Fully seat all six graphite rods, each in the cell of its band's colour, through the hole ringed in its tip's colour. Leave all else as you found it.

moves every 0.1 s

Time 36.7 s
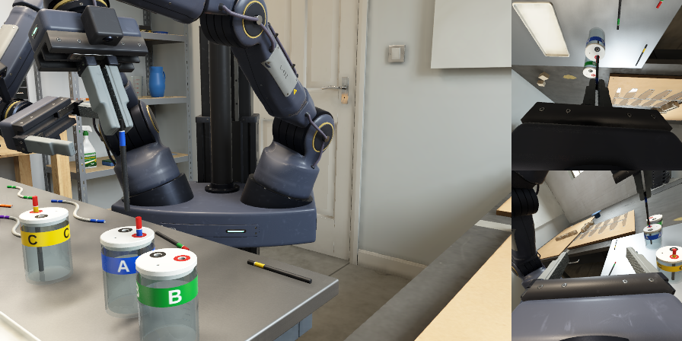C511 R444518423595509470469534411110e408451485 L468513370536587466570500572005e495474452

hold
hold
hold
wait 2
L502500501
hold
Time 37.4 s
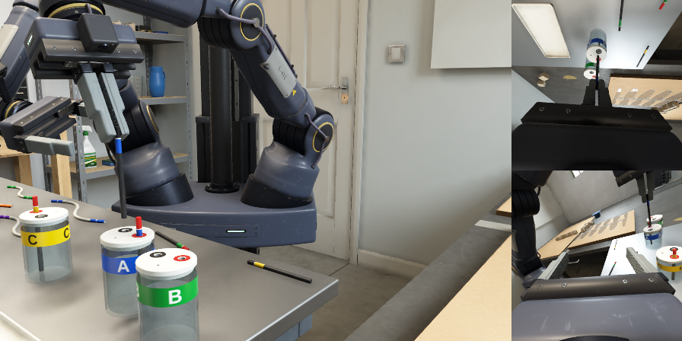C511 R444518423595509470469534411110e408451485 L467514370536586465570500572005e495474452

L502499501
hold
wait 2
L501502502
L501504502
L501504502
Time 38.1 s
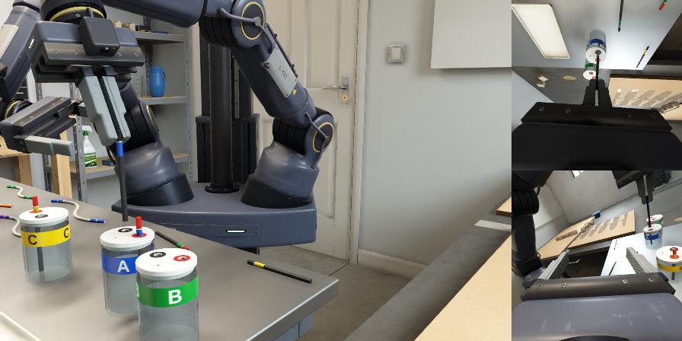C511 R444518423595509470469534411110e408451485 L467515370536586465570500572005e495473452

L501504501
L501504501
L501505501
L501504501
L502504501
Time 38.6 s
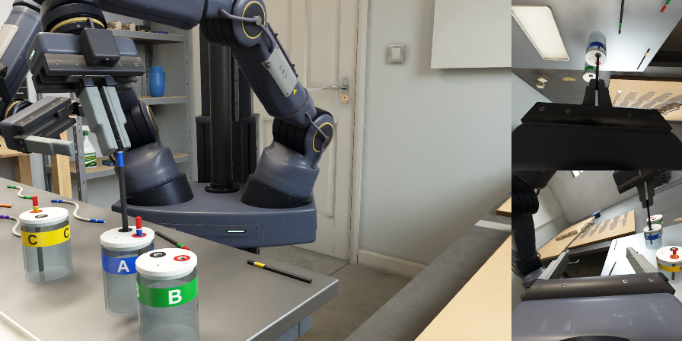C511 R444518423595509470469534411110e408451485 L467518370536586465569500572005e495473452

hold
L501499501
hold
hold
hold
hold
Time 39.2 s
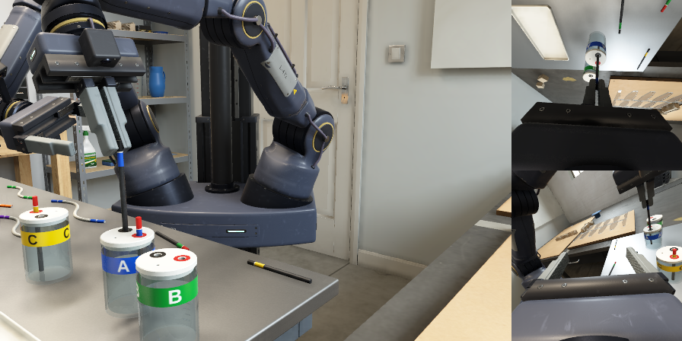C511 R444518423595509470469534411110e408451485 L467518370536586465570500572005e495473452

hold
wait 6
L501498501
L501497501
L501499501
L501502501
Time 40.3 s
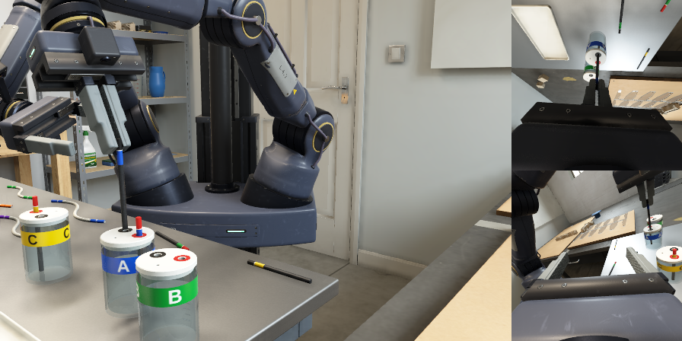C511 R444518423595509470469534411110e408451485 L467517370536586465570500572005e495473452

L501503501
L501503501
hold
hold
hold
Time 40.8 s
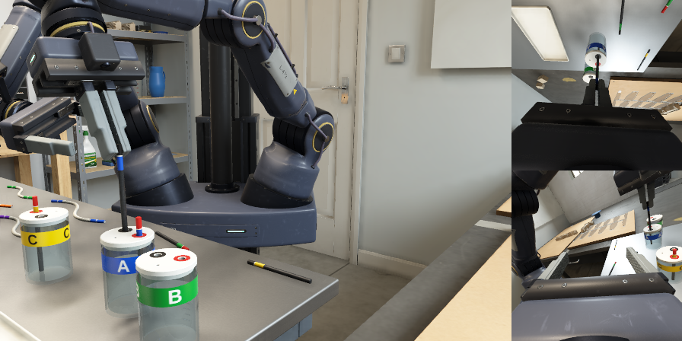C511 R444518423595509470469534411110e408451485 L467519370536586465570500572005e495473452

L502507501500501500500
L502515500
L503521500501501501500
L502525500
L501525501
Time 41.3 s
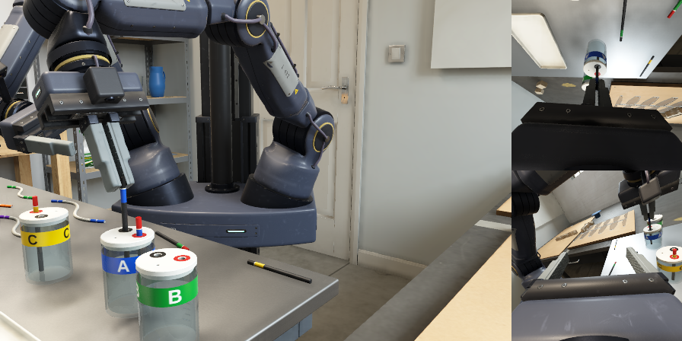C511 R444518423595509470469534411110e408451485 L468528370535587465571500571005e497473451

L501524501
L501518501
L501514501
L501508501
L501504501
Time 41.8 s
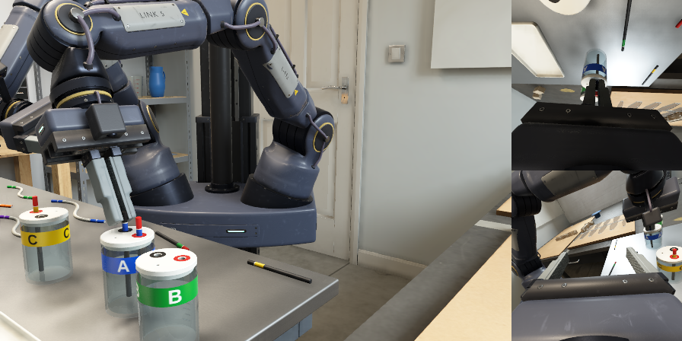C511 R444518423595509470469534411110e408451485 L468538370535587465571500571005e496474451

L501502501
hold
hold
L501500501500500500515
hold
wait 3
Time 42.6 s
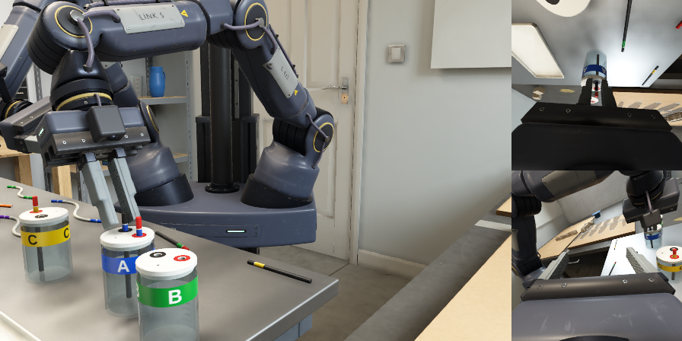C511 R444518423595509470469534411110e408451485 L468538370535587465571500571020e496474450

hold
L501492501
L501480501501500501500
L502477504504500503500
L503485508509501507500
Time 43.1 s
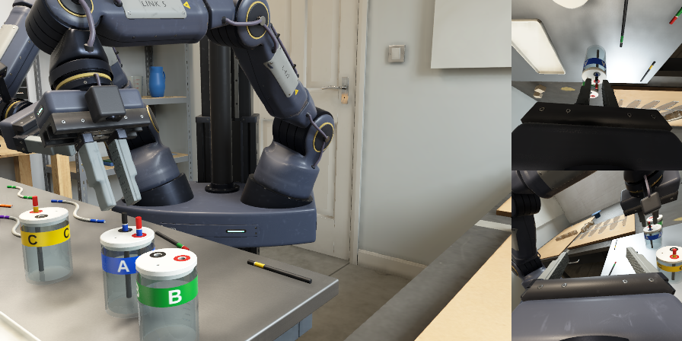C511 R444518423595509470469534411110e408451485 L468533370534588466571500571020e497473451

L504492511513501511500
L505495513515501512500
L505497515515501512500
L505498517515501512500
L506498519515501512500
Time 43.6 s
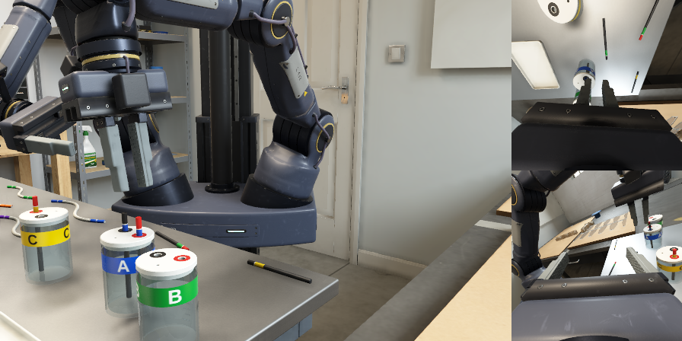C511 R444518423595509470469534411110e408451485 L470529377512599492573496569020e507472446

L506500520514501512500
L506501521514501512500
L506502522514501512500
L506503522514501512500
L507505523514501513500
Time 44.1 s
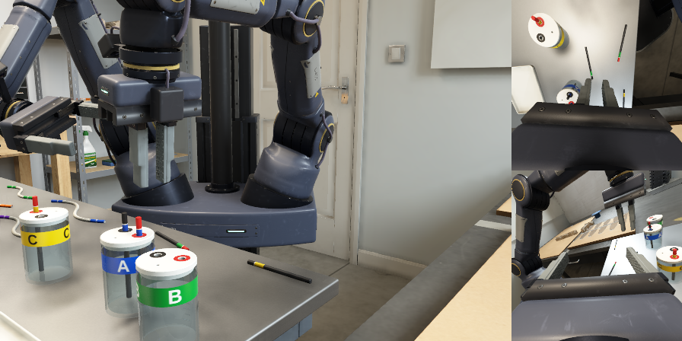C511 R444518423595509470469534411110e408451485 L473531389490598519575495566020e520471444

L507506522514501513500
L506507521514501513500
L506508521514501513500
L506510521514501513500
L505512519513501513500
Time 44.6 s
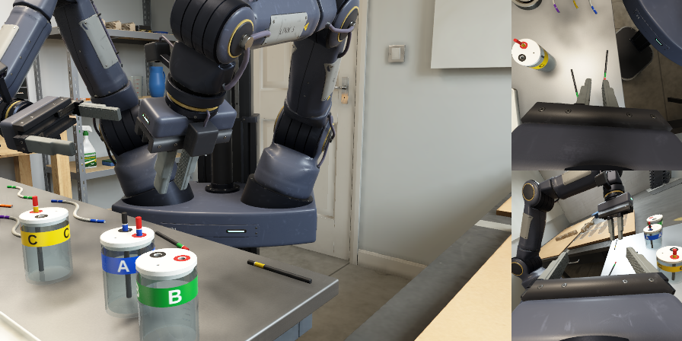C511 R444518423595509470469534411110e408451485 L476535400467584544577497563020e533473442

L505514517513501513500
L505517516512501511500
L504523516510500509500e517517490
L503524513506500506500
L503522507503500503500
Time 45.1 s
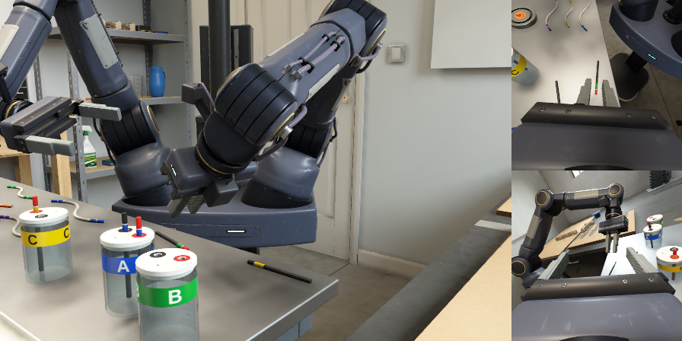C511 R444518423595509470469534411110e408451485 L478545408454567558578500562020e542480437

L501514503
hold
L500501501
hold
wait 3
L500498501
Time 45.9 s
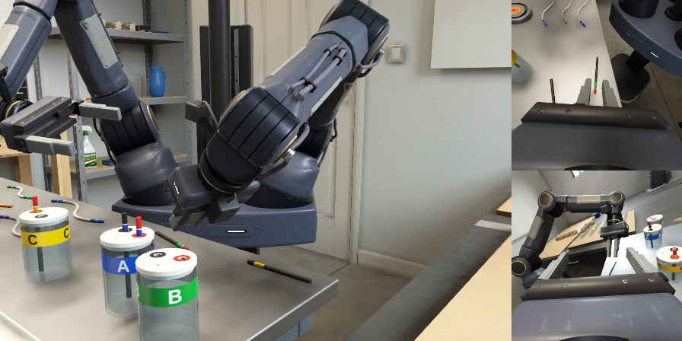C511 R444518423595509470469534411110e408451485 L478550409453565559578500562020e543482436

hold
L500499501
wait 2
L500508501
L500516501
L500518500
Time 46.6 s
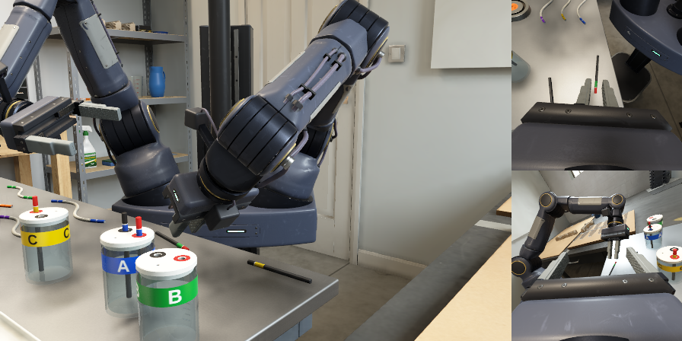C511 R444518423595509470469534411110e408451485 L478554409453565559578500562020e542483435

L500514501
L500510501
L501506501
L501503500
hold
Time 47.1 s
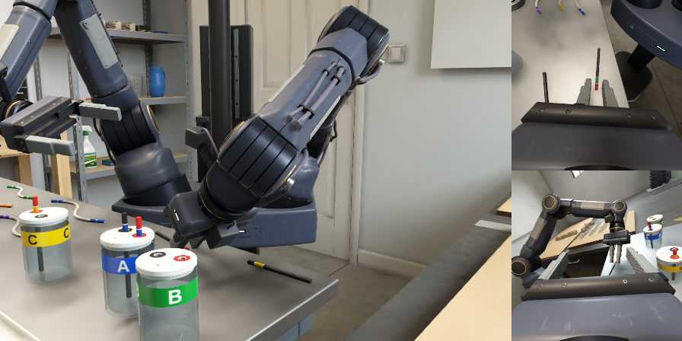C511 R444518423595509470469534411110e408451485 L478559409453565559578500562019e542486434

hold
L500500501499500500480
hold
hold
hold
hold
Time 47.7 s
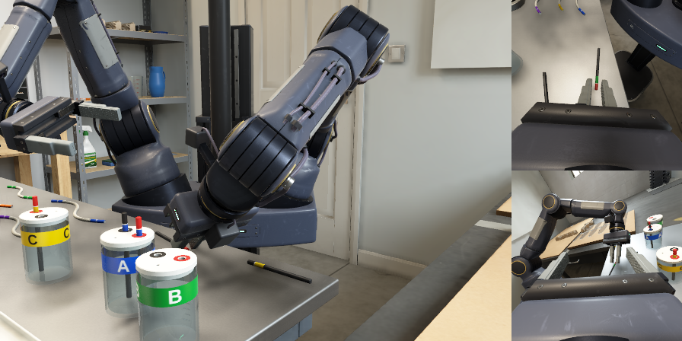C511 R444518423595509470469534411110e408451485 L478559409453566559578500562009e542485434

hold
L500500501
hold
L500493501
L501481500499500499500
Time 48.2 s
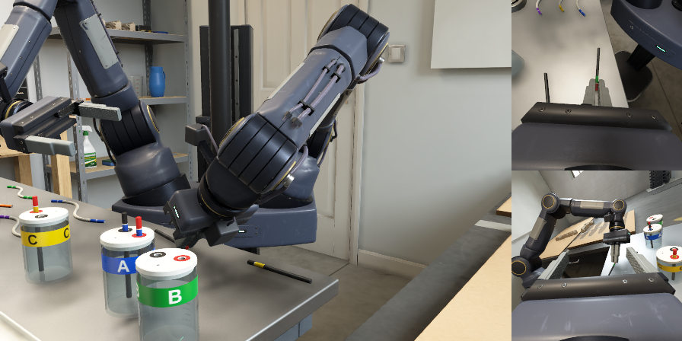C511 R444518423595509470469534411110e408451485 L478557409453566559578500562005e542485434

L501467498496500497500
L501458494492500494500
L502457490488500492500
L502462486486500490500
L502468484485501489500
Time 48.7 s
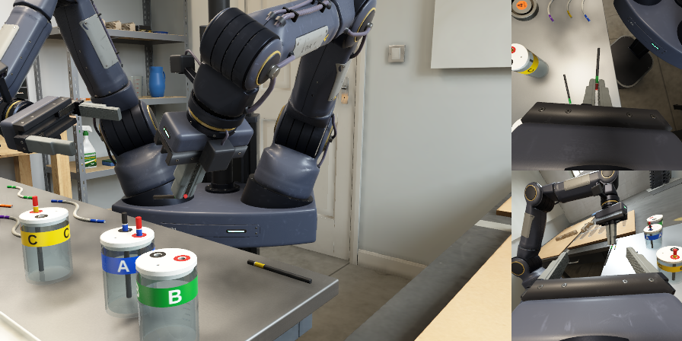C511 R444518423595509470469534411110e408451485 L478536403464582544579501562005e539472443

L503471481485501489500
L504473480485500489500
L504475477484500489500
L504477476484501489500
L505479474485500488500
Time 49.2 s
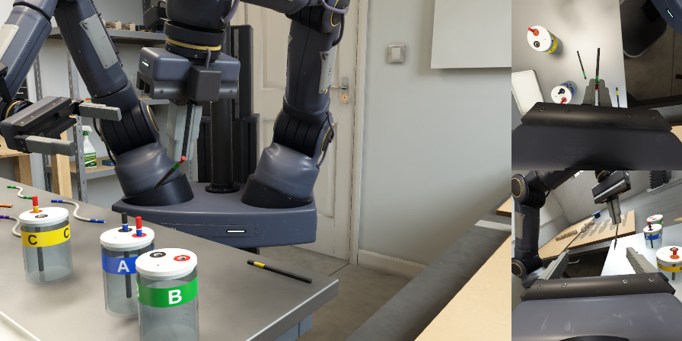C511 R444518423595509470469534411110e408451485 L480523392481596521579502561005e530466448

L505481473485500488500
L505483473484501489500
L505485473484501489500
L505486472484500488500
L505489472485500488500
